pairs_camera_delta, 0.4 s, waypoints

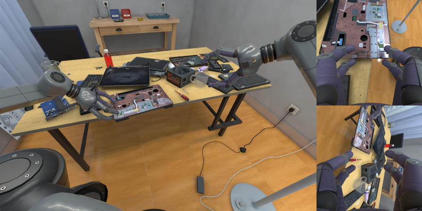R 224 -147 559, -75 14 65, -38 -89 -24, 85, tips 22 -52 176, 22 52 176, -22 52 176, -22 -52 176. L -247 18 680, 60 41 69, 38 61 -69, 77, tips 22 48 176, 22 -48 176, -22 -48 176, -22 48 176. Camera 504, 0 -75 -67

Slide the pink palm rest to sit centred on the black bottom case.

R: grip=+1 thumb thumb_x=+0 thumb_y=-1 thumb_z=-1 index index_x=+0 index_y=+0 index_z=+0 middle middle_x=+0 middle_y=+0 middle_z=+0 | L: position x=-15 y=-39 z=-47 grip=+1 thumb thumb_x=+0 thumb_y=+0 thumb_z=+0 index index_x=+0 index_y=+0 index_z=+0 middle middle_x=+0 middle_y=+0 middle_z=+0 ring ring_x=+0 ring_y=-1 ring_z=+1
